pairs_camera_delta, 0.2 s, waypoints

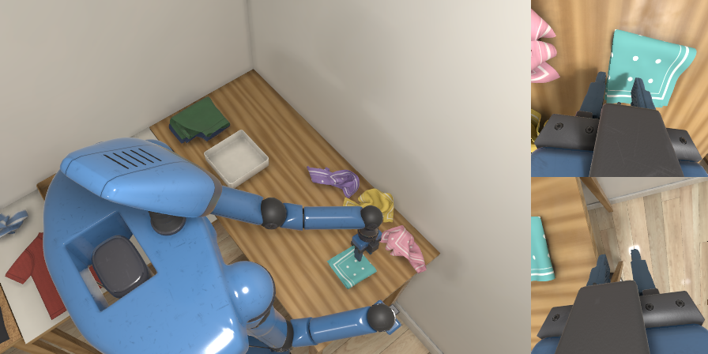R 399 456 1460, 33 27 90, 57 70 -43, 34. L 351 274 1602, 6 65 76, -84 44 -31, 40. Base. Camera 2378, -5 -52 -85

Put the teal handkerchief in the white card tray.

R: position x=+1 y=+8 z=+13 | L: position x=+0 y=+9 z=+13 | base forward=+0 left=+0 turn_left=+0.0
